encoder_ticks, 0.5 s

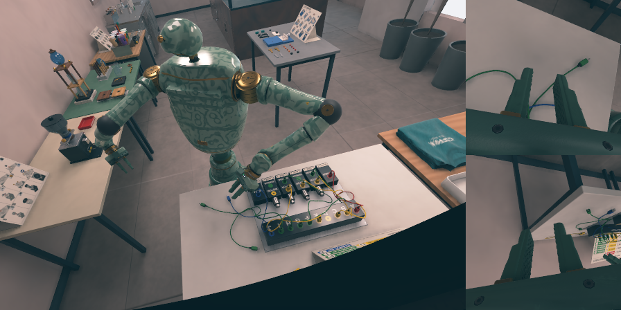R joints 82 12 131 87 -32 -126 49, 347 -404 150, 28 71 -65, -93 37 0, 26. L joints 75 82 -119 131 22 -18 -129, 342 244 205, 51 -53 -68, -72 -70 1, 26. Torso joints 485. Base. Camera 760 521 985, -59 -34 -73, -37 92 -13
2980,2189,3535,3037,1686,616,2601,26,2904,2984,697,3539,2293,1839,580,26,485,0,0,2048

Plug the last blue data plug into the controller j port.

2980,2189,3535,3037,1686,616,2601,26,2878,2800,750,3594,2539,1325,948,26,485,0,0,2048
